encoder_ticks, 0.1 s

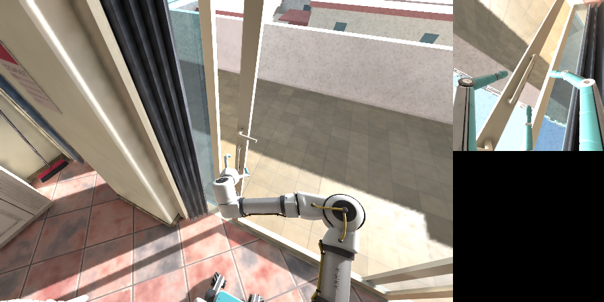R joints 110 3 -105 114 49 -81 19, 596 220 1109, 77 17 -61, -21 98 0, 105, tips 0 -59 200, 51 30 200, -51 30 200. Torso joints 351. Base. Head 24 49. Camera 81 29 1874, 59 27 -76, 41 -91 0
3305,2077,851,3341,2600,1124,2259,105,0,-59,200,51,30,200,-51,30,200,351,0,0,2048,2323,2608

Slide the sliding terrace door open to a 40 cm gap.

3283,2070,815,3294,2548,1162,2252,106,0,-60,200,51,30,200,-51,30,200,351,0,0,2048,2323,2608
